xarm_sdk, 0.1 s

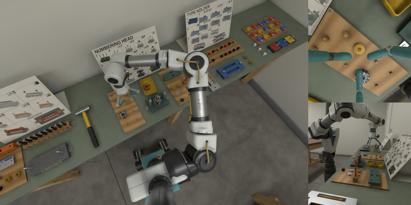R 519 25 65, 0 0 -100, -96 -29 1, 35, tips 0 -24 167, 20 12 167, -21 12 167. Camera 144 -24 868, 34 -13 -93, -35 -94 0
arm.set_servo_cartesian([519.1, 25.3, 65.5, 179.7, -0.1, -72.9])
arm.set_gripper_position(169)
arm.move_thumb(0.0, -24.3, 166.6)
arm.move_index(20.4, 11.7, 166.5)
arm.move_middle(-20.7, 11.5, 166.5)

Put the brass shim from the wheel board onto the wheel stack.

arm.set_servo_cartesian([518.8, 26.1, 17.4, 179.9, 0.0, -72.8])
arm.set_gripper_position(142)
arm.move_thumb(0.0, -20.3, 165.6)
arm.move_index(17.4, 9.7, 165.5)
arm.move_middle(-16.7, 9.5, 165.5)
